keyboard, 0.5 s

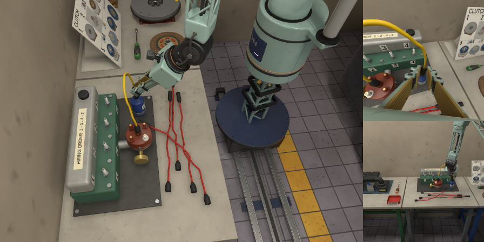R -166 819 682, -62 76 17, 24 -1 97, 20. Base. Camera 991, 0 84 54, 100 0 0

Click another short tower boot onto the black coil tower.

> f15 x20
